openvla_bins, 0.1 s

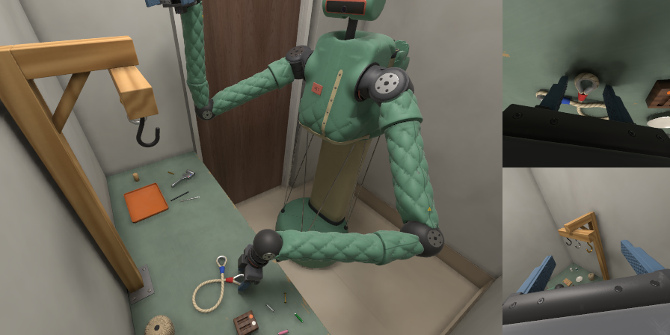R -270 -525 751, -19 66 -73, -98 -8 18, 110. L -33 381 817, -39 73 55, 3 61 -79, 60. Camera 823, 0 -79 -61

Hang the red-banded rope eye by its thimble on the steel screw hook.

128 128 128 128 128 128 255 128 129 129 128 128 128 138
